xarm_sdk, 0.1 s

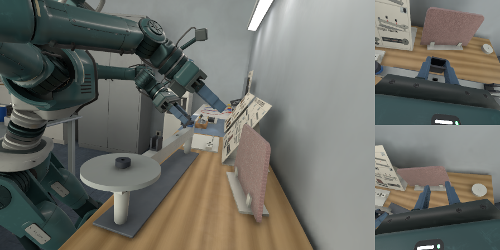R 444 -420 280, 80 -12 -58, -15 -99 0, 37. L 464 -170 188, 66 -49 -57, -59 -81 0, 31. Base. Camera 210 -868 337, 34 91 -22, 94 -33 11
right.set_servo_cartesian([444.4, -420.3, 279.9, -179.6, -54.3, -8.8])
right.set_gripper_position(286)
left.set_servo_cartesian([464.3, -169.7, 188.3, 179.8, -55.1, -36.1])
left.set_gripper_position(242)
base.move(0.0, 0.0, 0.0)

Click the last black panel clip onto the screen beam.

right.set_servo_cartesian([444.3, -420.3, 280.1, -179.6, -54.3, -8.8])
left.set_servo_cartesian([459.3, -167.8, 183.3, 179.9, -55.1, -36.1])
left.set_gripper_position(4)
